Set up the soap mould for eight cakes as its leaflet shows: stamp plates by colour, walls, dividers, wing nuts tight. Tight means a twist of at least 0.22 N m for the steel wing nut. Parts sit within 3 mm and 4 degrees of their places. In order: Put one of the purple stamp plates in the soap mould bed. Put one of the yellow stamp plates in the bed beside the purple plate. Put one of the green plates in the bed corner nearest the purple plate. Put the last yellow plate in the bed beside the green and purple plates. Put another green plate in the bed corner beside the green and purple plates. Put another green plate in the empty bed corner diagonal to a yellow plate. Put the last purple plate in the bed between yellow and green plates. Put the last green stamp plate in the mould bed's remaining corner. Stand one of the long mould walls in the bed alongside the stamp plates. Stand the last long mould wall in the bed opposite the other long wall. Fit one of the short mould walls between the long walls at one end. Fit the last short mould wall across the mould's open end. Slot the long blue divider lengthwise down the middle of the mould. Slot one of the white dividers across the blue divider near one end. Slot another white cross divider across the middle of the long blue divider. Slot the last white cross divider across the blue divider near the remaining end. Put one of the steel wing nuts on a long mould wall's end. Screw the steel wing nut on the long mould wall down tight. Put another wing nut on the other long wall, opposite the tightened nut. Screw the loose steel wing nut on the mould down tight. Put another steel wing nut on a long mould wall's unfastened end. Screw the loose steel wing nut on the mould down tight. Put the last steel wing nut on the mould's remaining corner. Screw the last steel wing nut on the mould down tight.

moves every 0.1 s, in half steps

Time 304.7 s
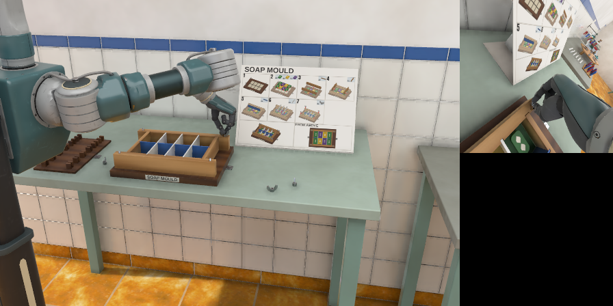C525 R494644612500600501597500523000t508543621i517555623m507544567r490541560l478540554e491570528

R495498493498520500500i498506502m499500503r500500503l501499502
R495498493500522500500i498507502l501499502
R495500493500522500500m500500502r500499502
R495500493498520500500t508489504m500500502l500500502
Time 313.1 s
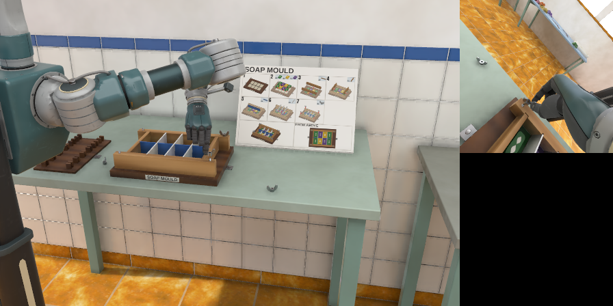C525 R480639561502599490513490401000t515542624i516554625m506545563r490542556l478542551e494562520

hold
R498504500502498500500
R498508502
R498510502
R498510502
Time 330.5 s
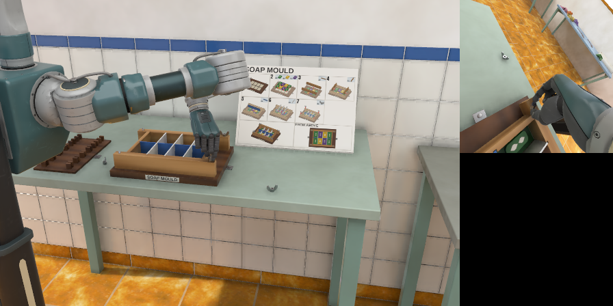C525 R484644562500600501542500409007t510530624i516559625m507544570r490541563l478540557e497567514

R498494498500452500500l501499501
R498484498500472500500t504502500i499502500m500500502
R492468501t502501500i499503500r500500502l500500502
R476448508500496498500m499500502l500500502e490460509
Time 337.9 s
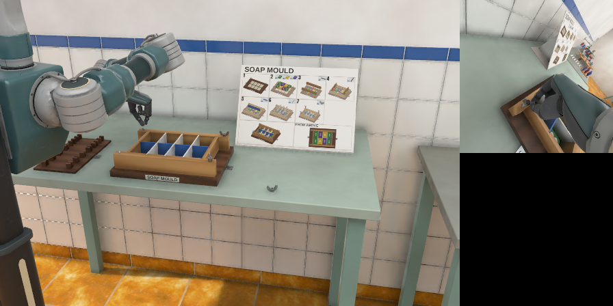C525 R424640624509600502595491530000t515541624i518553625m506545562r490543556l478541551e453566562

hold
Rt505523490
hold
hold
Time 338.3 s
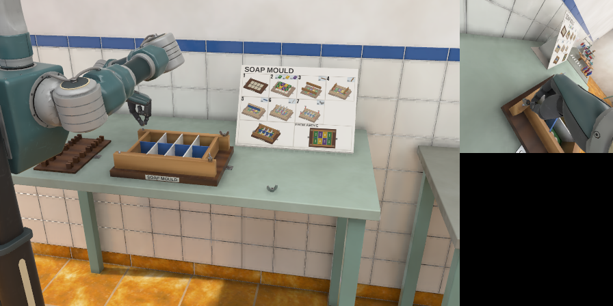C525 R424640624509600502595491530000t515541624i518553625m506545562r490543556l478541551e453566563

R498502498
R498506498
R500510500500498500500
R500510500
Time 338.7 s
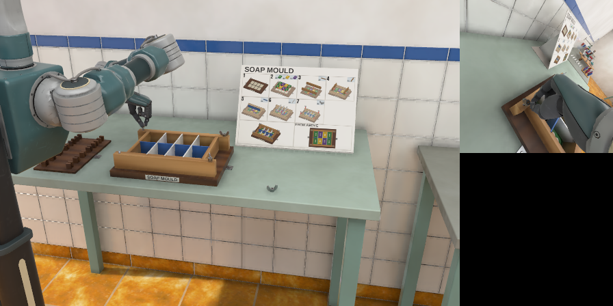C525 R424642624509600502595491530000t515541624i518553625m506545562r490543556l478541551e453567563

R498510500t506523489
R498508498
R498508498
R498508500
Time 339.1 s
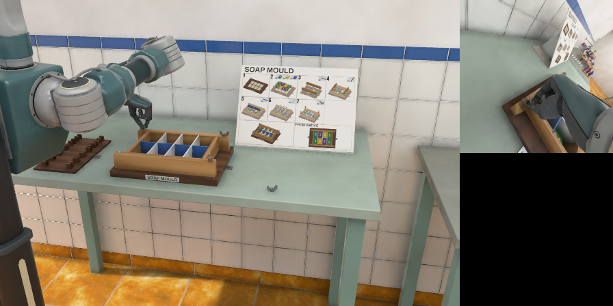C525 R424643624509600503595491530000t516541624i518553625m506545562r490543556l478541551e453568563

R498506500
R498508500
R498500500
hold
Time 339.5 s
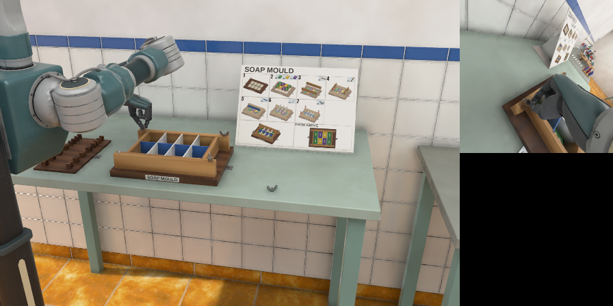C525 R424643624509600503595491530000t515541623i518553625m506545562r490543556l478541551e453568563

hold
hold
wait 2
R496502499500516500500
R494502497500532502500
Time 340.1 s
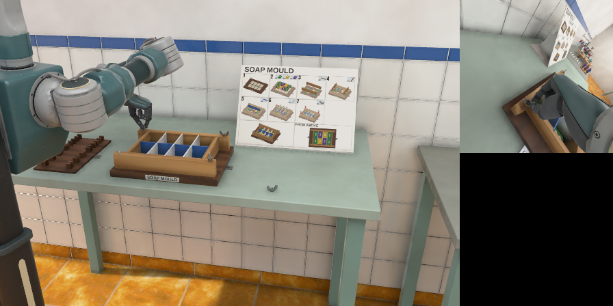C525 R424643624509600502597491523000t515541623i518553625m506545562r490543556l478541551e452569563

R492504497500538502500e475532514
R492504497498536500500e480544511
R494500497498522500500t507523490e486536508
R496496497
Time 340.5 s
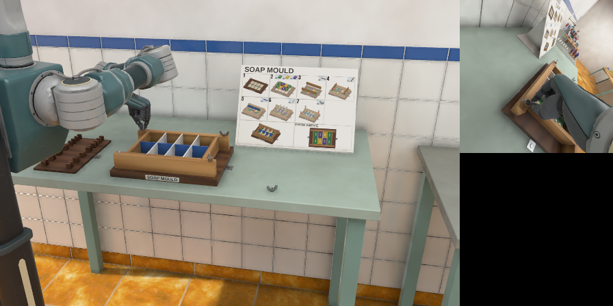C525 R423643624509600500600491503000t515541623i518553625m506545562r490543556l478541551e448575565

R498494498500502500500
hold
hold
R496496497t504512495i501488495e504514499
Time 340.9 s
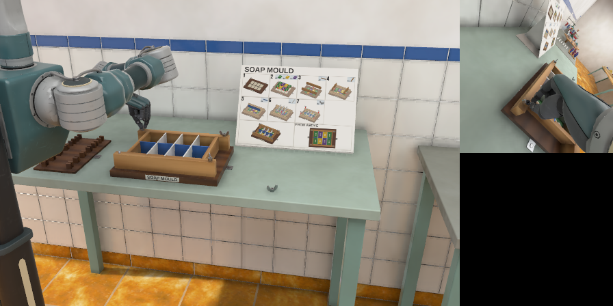C525 R423643623509600499600491503000t515541624i518553625m506545562r490543556l478541551e448575565

Rt500499500i500499500e504518499
Ri500501500
R496498497500500502500t500499500i500501500
R494498499t500499500i500502500
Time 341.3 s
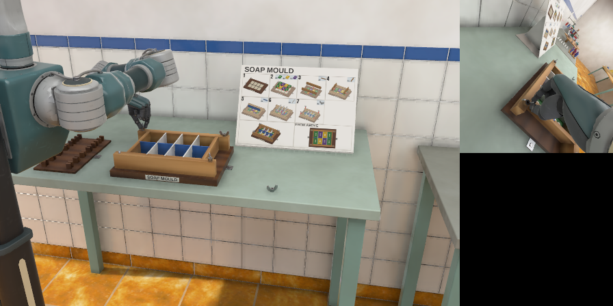C525 R423643623508600500600492503000t515539624i517556626m506545562r490543556l478541551e449577565

R494500499501500504500t500497500i500502500
R492500499501500504500t500491500i499509499m500499504r500498503l500499502
R492500499501500504500t500485500i498515498r500499503l500498505
R492498499501500504500t500487500i498517498m500499508r500498506
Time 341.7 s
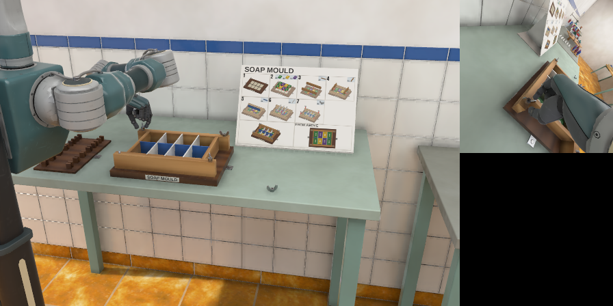C525 R421643624505600500600495503012t515528624i516568624m506544566r490542559l478540554e450578565

R492498499501500506500i499508500m500499507r500499504
R492500499501500506500i499501501m500500506l501500502
R490500496499498506500t500498500i500497501m500500504r500500502
R474500485499486504500r500500502l501500502
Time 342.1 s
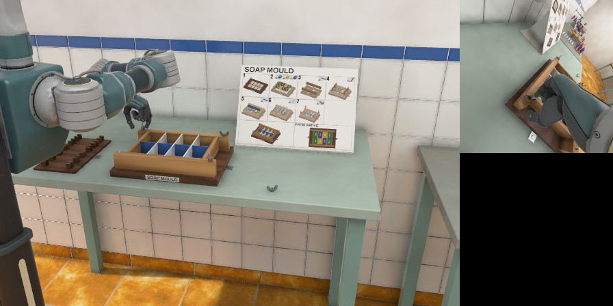C525 R419643623500600500600500504020t515523624i515572625m506543573r490541563l479539557e450578565

R457500478500476500500r500500502l500500502
R439500490500476500500r500500502e478506510
R435500513500480500500i500496500l500500501
R472500546500482500500r500499501
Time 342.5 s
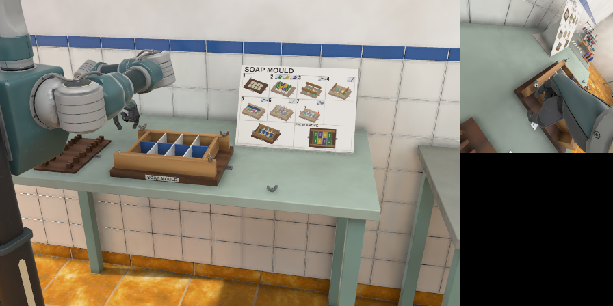C525 R408643623500600500598500521020t515522624i515572625m506543574r490541565l478539559e447578566

R520500562500484500500r500499501
R555498534502484500500
R564498493502484500500
R551498462502484500500i500501500
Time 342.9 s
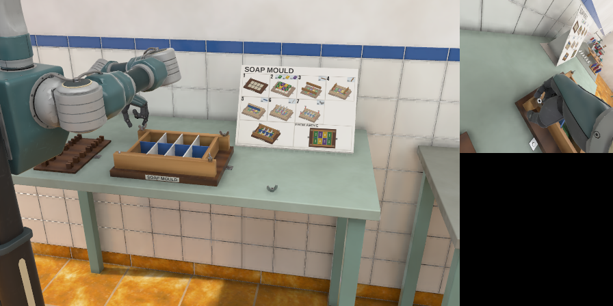C525 R418643628500600500595500532019t515522624i516570625m506543574r490540566l478539559e451576564

R527498452500484500500e562514472
R496500451500484498500i499502500
R469502454500486498500
R442500470500486500500i499498500
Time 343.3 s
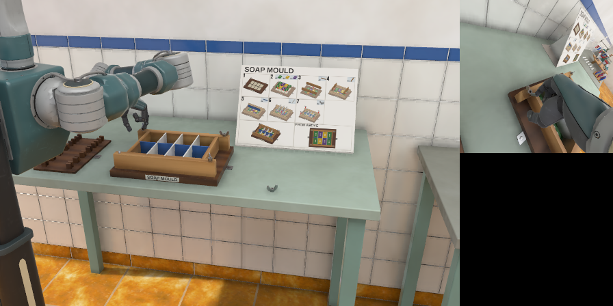C525 R417643619500600501590499543022t515522624i515575626m506543574r490540566l478539559e460578560

R432500494498484500500i499496499
R459500538498484500500i500496499
R501500567500484500500i500498500
R543498548500484500500
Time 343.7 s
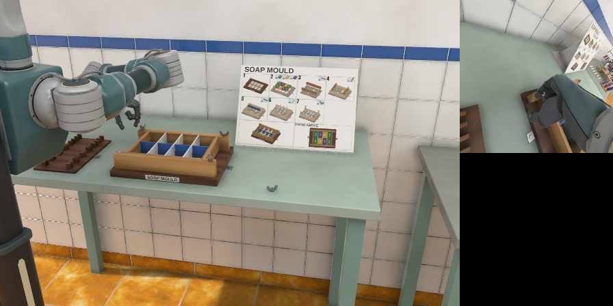C525 R411643627500600500585500553020t515522624i515571625m507543574r490540566l478539559e454577563

R561498510502484500500
R558498480502484500500e567510465
R539498462502484500500i500501500
R512500451500486500500
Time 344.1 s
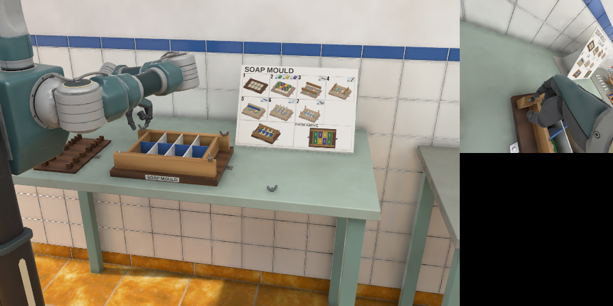C525 R421643623500600501578500563020t515522624i515572626m507543574r490540566l478539559e465578557

R485500447500486500500
R453500455500484500500
R437500479500484500500
R449500526498484500500i501496499
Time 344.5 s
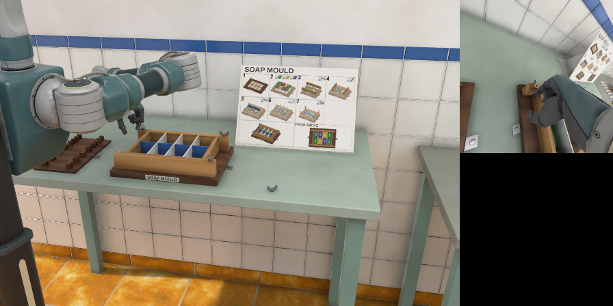C525 R412643616500600501570500571020t515522624i515572625m507543574r490540566l478539559e466577556

R481500564498484500500i500499500
R525498557500484500500
R554498528502484500500
R562498496502484500500
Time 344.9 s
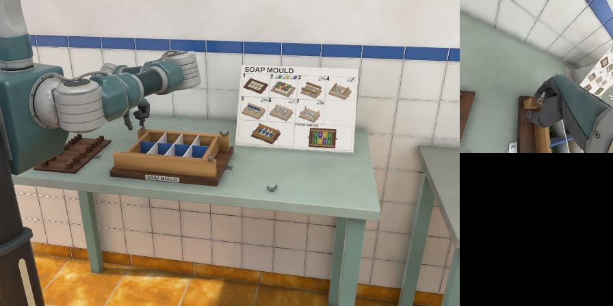C525 R418643626500600500561500579019t515522624i515570625m507543574r490540566l478539559e466577556

R549498474502484500500
R525498458502484498500
R499500445500486498500
R467502446498486500500
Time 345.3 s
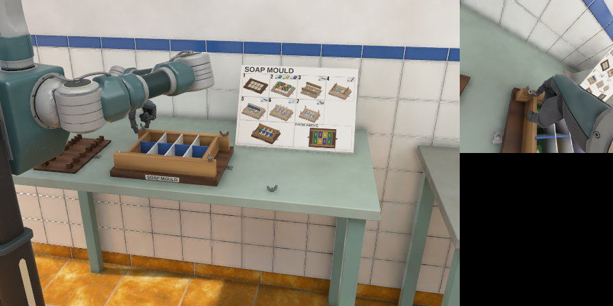C525 R422643617500600501552499586022t515522624i515575626m507543574r490540566l478539559e475576549

R446500460498484500500i500496499
R443500511500482500500i500496499
R462500556500484500500
R504500562500484500500
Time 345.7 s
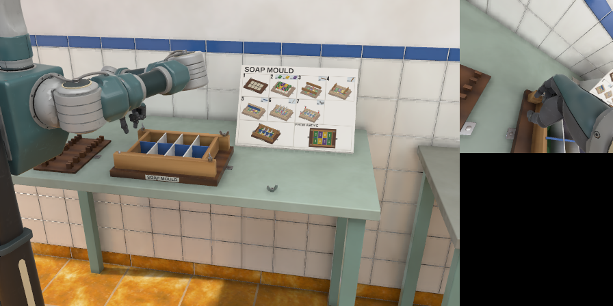C525 R413643621500600500541500591020t515522624i515571625m507543574r490540566l478539559e471576552

R542498542500484500500i500500501
R561498512502486500500
R555498489502484500500
R536498466502484500500i500502500
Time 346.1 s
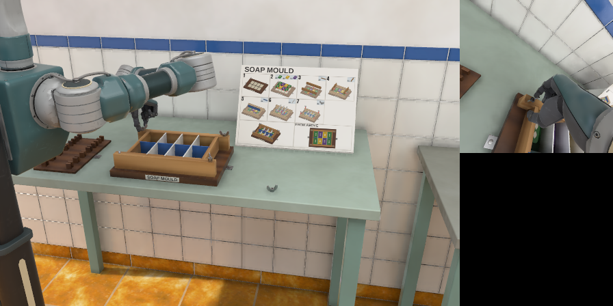C525 R423643623500600501530500595020t515522624i515572626m507543574r490540566l478539559e477575547

R517500448500486500500
R486500439500486500500
R460500447500484500500i500496499
R442500494500484500500i500495499
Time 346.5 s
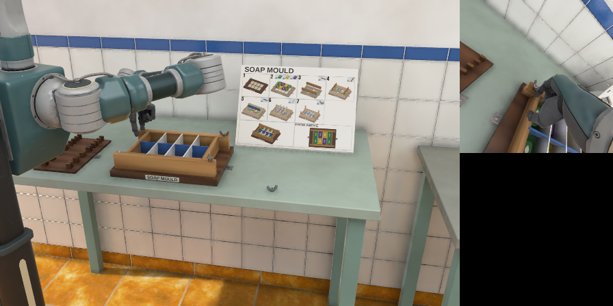C525 R420643612499600501519499598020t515522624i515572625m507543574r490540566l478539559e482575541

R446502544498484498500i500498500
R483500562498484500500
R528498551500484500500
R554496528502484500500
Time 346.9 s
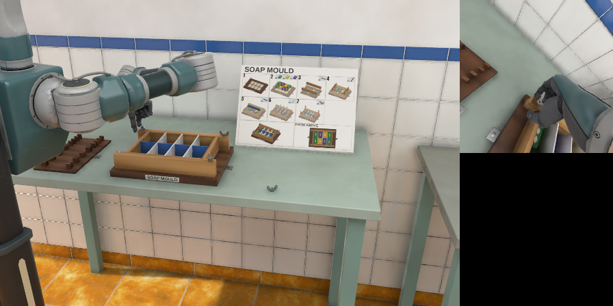C525 R419644624500600500507500600019t515522624i516570625m507543574r490540566l478539559e478575546

R554498503502484500500
R544498477502486500500i499501500
R530500454500486500500i499501500
R505500438500484500500
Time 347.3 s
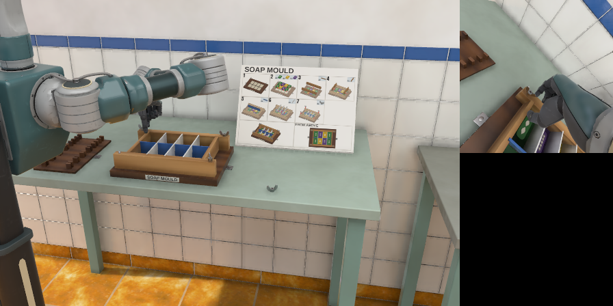C525 R427644619499600500496500600022t515522624i515575626m507543574r490540566l478539559e485575538

R476500437500484500500i500496499
R447500479500484500500
R436500528500484498500
R466500557500484500500
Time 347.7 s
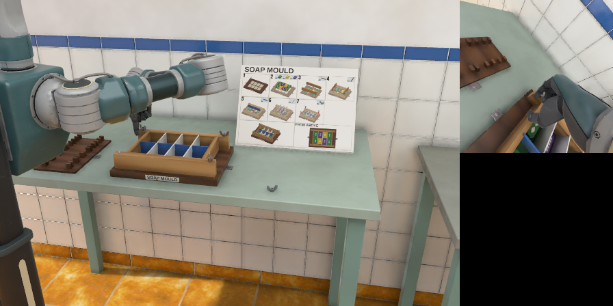C525 R417644617500600501484499599020t515522624i515571625m507543574r490540566l479539559e484575539

R510500559500484500500
R542498542500484500500e503488496
R547496522502486500500e505480493
R533496510502492500500i499502501e505484493
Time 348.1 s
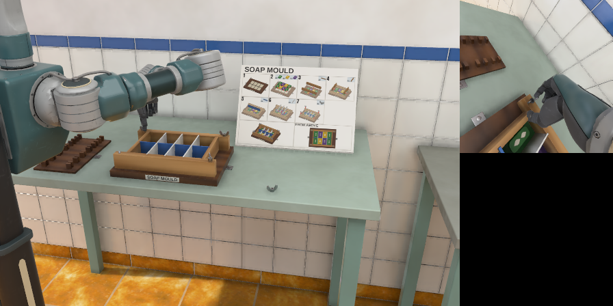C525 R424644625499600500473499596020t515522624i515571625m507543574r490540566l478539559e483573541

R515498505
hold
R498500498
hold
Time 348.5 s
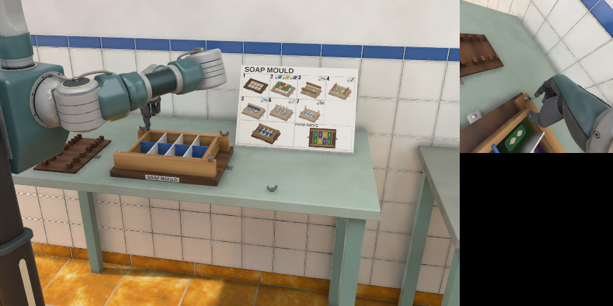C525 R426644625499600501473499596021t515522624i515573626m507543574r490540566l479539559e483572540

hold
R496500497i501498499
hold
R496500497
Ri500497499
Ri500497500
R496500497
R504500487i500496500
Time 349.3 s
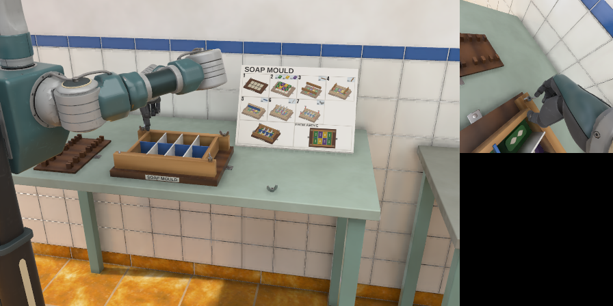C525 R425644625499600501473499596021t515522624i515573626m507543574r490540566l479539559e483572540

R518502467
R518504444i501494499
R498504427i501493499
R466502448
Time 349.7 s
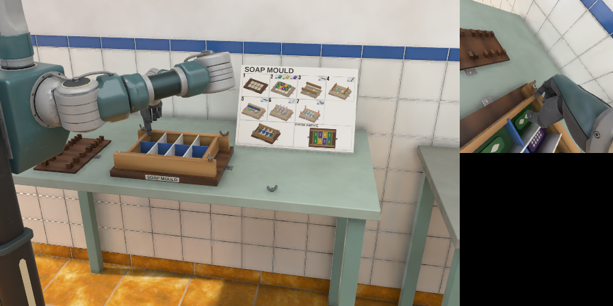C525 R427644613499600501473499596019t515522624i515569625m507543574r490540566l479539559e489572532

R432500496i500499500
R436500540i500502500
R475500561
R520498552
